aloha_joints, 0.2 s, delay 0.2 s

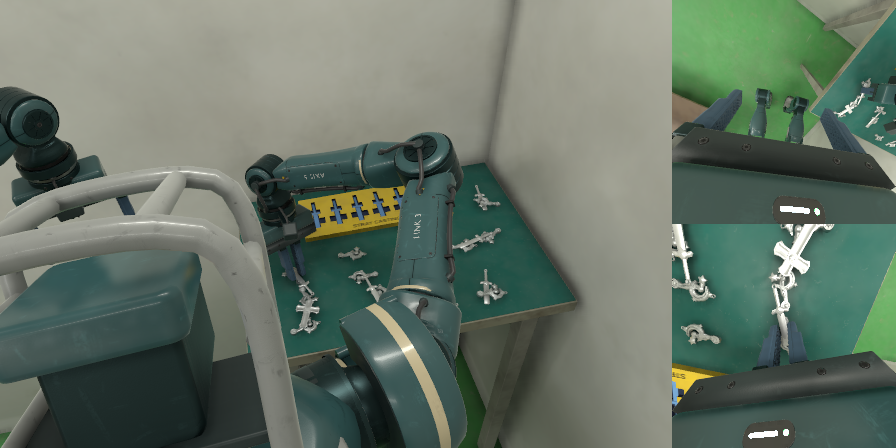R joints 105 41 -118 89 -67 85 -148, 455 -238 20, -28 -1 -96, -15 99 3, 12. L joints 125 18 -101 80 123 -97 61, 457 57 262, 0 0 -100, 0 -100 0, 110. Torso joints 259. Base. Camera -193 -57 773, 67 -28 -69, -45 -89 -7
[2.188, 0.321, -1.760, 1.404, 2.143, -1.687, 1.062, 1.00, 1.831, 0.709, -2.065, 1.546, -1.173, 1.479, -2.575, 0.11, 0.259, 0.000, 0.000, 0.000]

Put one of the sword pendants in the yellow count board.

[2.188, 0.321, -1.760, 1.405, 2.143, -1.687, 1.062, 1.00, 1.838, 0.711, -2.061, 1.548, -1.170, 1.488, -2.574, 0.00, 0.259, 0.000, 0.000, 0.000]
